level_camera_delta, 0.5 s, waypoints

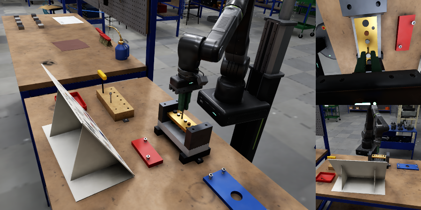R 122 464 779, 0 100 0, -86 0 -50, 11. Base. Camera 624, 3 51 86, 100 -6 0

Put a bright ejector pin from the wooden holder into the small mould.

R500540500498501500496 B500500500
